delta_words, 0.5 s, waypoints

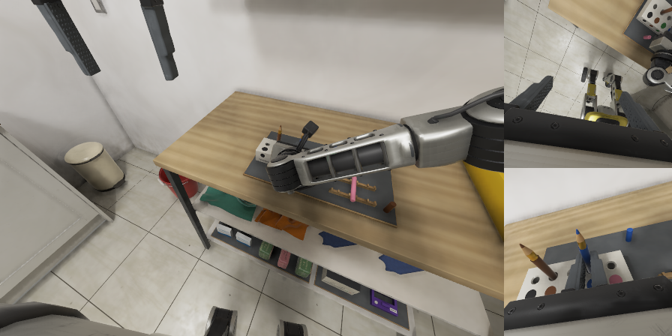R 144 342 410, 38 37 84, 91 0 -41, 10. L -168 80 265, 0 100 0, 99 0 -15, 110. Base. Camera 419, 0 73 69, 100 0 0

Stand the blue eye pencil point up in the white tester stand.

R down 1 open 13 L right 0 B500500500
